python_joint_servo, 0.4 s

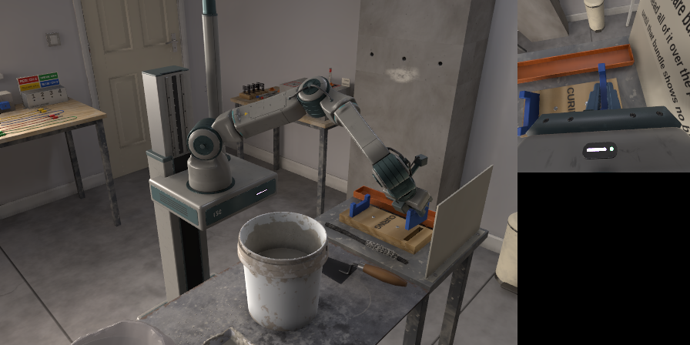R joints -38 63 -59 77 -85 -86 -118, 688 230 944, 7 67 -74, 100 -10 1, 11. Torso joints 510. Base. Camera 1146 -819 1567, -65 63 -42, 70 71 -2
arm.servo_j([-0.670, 1.106, -1.024, 1.345, -1.492, -1.505, -2.056])
arm.gripper.move(0.011)
torso.move(0.510)
base.move(0.000, 0.000, 0.000)

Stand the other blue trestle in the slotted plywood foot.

arm.servo_j([-0.623, 1.137, -1.003, 1.292, -1.510, -1.551, -2.114])
arm.gripper.move(0.000)
